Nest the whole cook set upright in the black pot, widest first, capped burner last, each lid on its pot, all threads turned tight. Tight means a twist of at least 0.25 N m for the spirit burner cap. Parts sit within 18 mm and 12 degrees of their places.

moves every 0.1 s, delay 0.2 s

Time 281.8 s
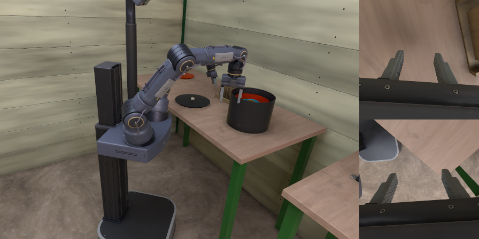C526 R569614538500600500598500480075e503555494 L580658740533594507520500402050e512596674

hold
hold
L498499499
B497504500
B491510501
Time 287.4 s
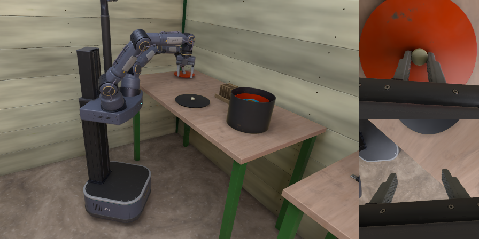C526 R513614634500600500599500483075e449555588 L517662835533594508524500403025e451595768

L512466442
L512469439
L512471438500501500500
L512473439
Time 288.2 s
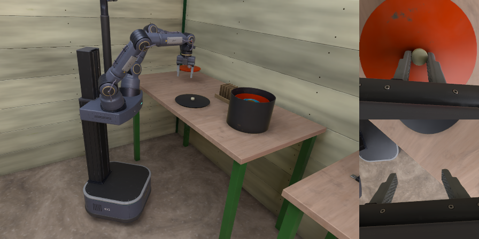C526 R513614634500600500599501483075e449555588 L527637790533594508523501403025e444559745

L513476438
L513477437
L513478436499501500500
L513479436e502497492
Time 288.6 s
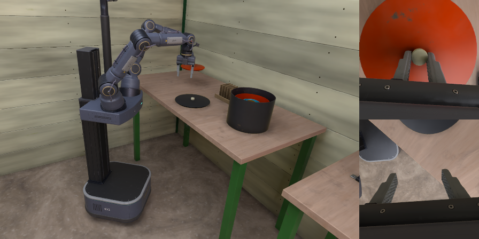C526 R513614634500600500599500483075e449555588 L533627764533594508521501402025e441552735

L513480436500501499500
L513481436500501499500
L514481436
L514483435500501500500
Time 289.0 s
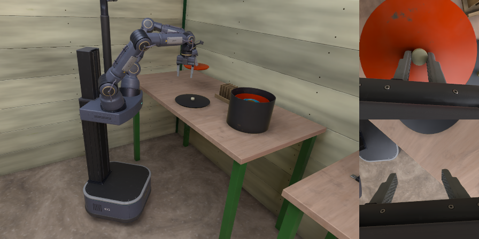C526 R513614634500600500599500483075e449555588 L538619738533594507521500402025e441550731

L514484433
L513489437500501500500
L512494440
L510500450
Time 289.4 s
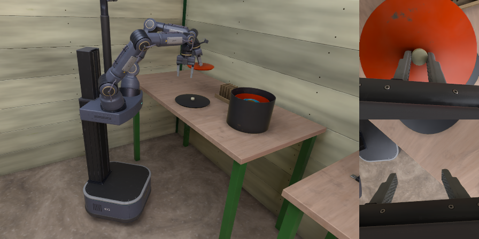C526 R513614634500600500599500483075e449555589 L544612711533594507519500402025e449551725

L506504465
L503504481
L500502493
hold
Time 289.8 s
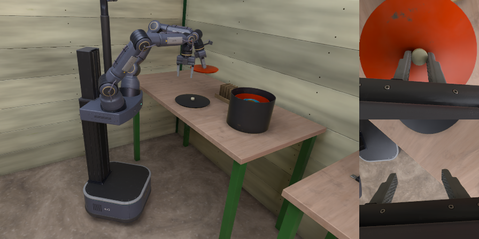C526 R513614634500600500599500483075e449555588 L549612690533594507519500402025e458553718

hold
hold
hold
hold
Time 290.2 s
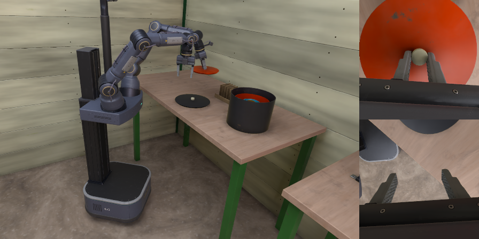C526 R513614634500600500599500483075e449555588 L549612688533594506519500402025e458553718

L499499500
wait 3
B501498500
B505494501
B512488501
B518480502
B524473503
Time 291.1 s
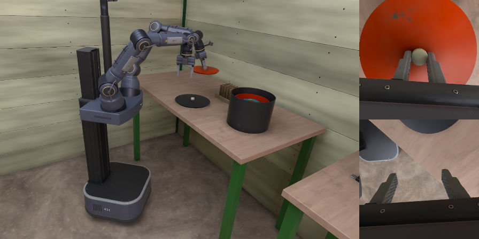C526 R513614634500600500599500484075e449555587 L549612688533594506519500402025e459553717

B529468503
B534462504
B538457504
B542453505
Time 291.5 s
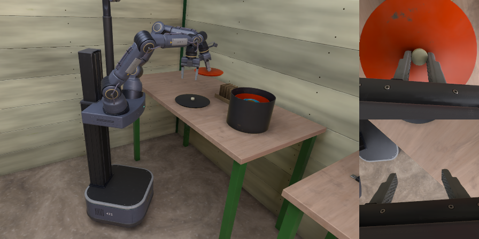C526 R521614622500600500599500484075e458555576 L557612677533594507519500402025e466553705

B545450505
B547447506
B548446505
B549446505
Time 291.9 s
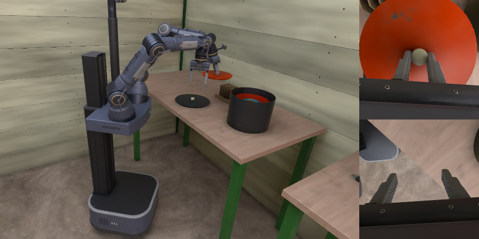C526 R535614603500600500599500486075e472555556 L570612658533594507521500402025e479553685

B549446505
B548447506
L498499500 B546449505
B542453505
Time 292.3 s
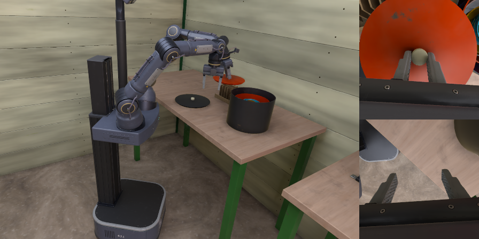C526 R552614579500600500599500487075e490555532 L586612635533594508522500403025e495553661

B540455504
B536460504
L499499499500501500500 B531466503
B526471503
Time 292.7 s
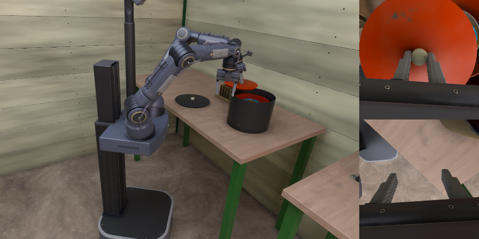C526 R568614559500600500599500489075e506555510 L601612615533594508524500403025e509553640

B520477503
B514484502
B508491501
hold
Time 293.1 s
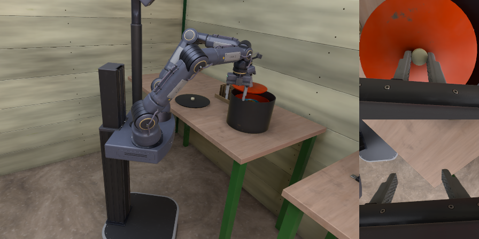C526 R578614546500600501599501489075e516555497 L610612602533594508524500403025e518553627

hold
hold
hold
hold
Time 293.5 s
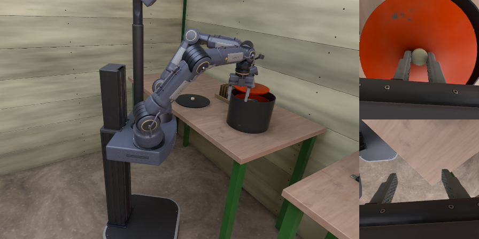C526 R579614544500600500599500490075e518555494 L612612600533594508524500403025e519553624

hold
hold
hold
L501499494
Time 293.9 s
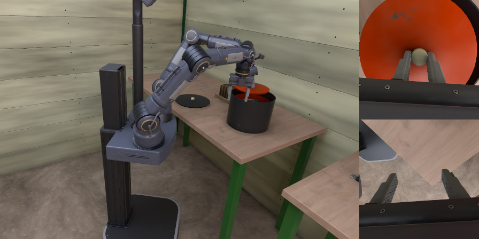C526 R579614544500600500599500490075e518555494 L612612600533594508524500403025e520553624

L503500489
L503501486
L503500487
L501499492
L500499497
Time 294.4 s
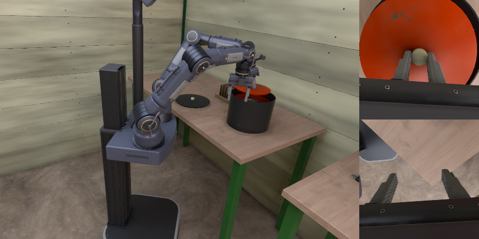C526 R579614544500600500599500490075e518555494 L613613597533594508524500403025e522554623

hold
hold
L498505499500500499500
L498513499
L499523500
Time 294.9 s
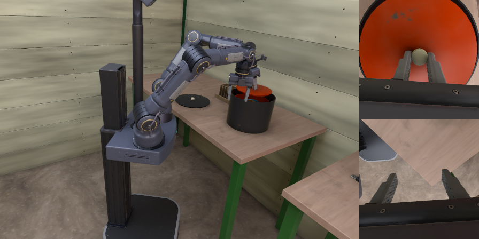C526 R579614544500600500599500490075e518555494 L614613595533594508524500403025e523554622

L499529500
L499529499
L498523499
L498513499
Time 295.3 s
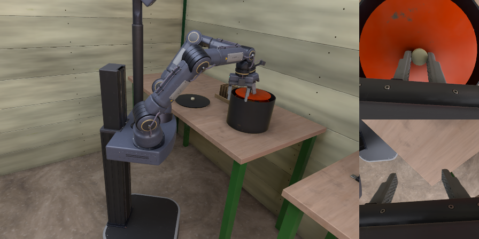C526 R579614544500600500599500490075e518555494 L614622595534594508524500403025e523555622

L498507500
hold
hold
hold
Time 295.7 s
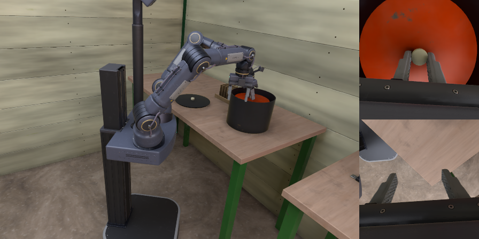C526 R579614544500600500599500490075e518555494 L614629595534594508524500403025e525556622

L499500499501500499515
hold
hold
hold
hold
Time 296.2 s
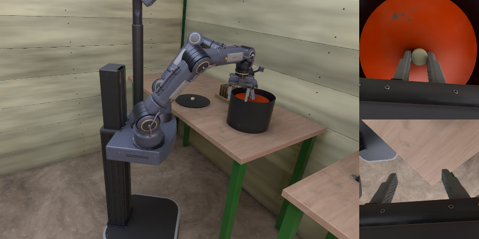C526 R579614544500600500599500490075e518555494 L614629595534594509524500403031e525556622

hold
L499498499
L499495499
L499486500
L498474501
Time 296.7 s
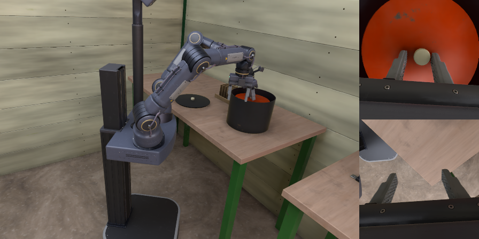C526 R579614544500600500599500490075e518555494 L614629595534594509524500403040e525556622

L494467507499500501500
L488466517499500502500
L481475532499500503500
L474487543499500504500
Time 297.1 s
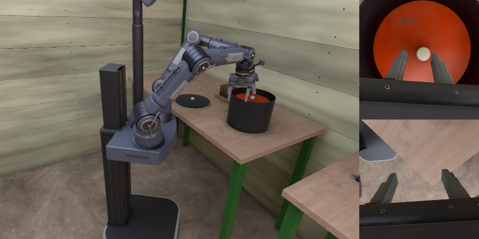C526 R579614544500600500599500490075e518555494 L613619597533594508524500403040e522554622

L467499550499500505500
L463506552499500506500
L461510551499500506500
L460513550499500505500
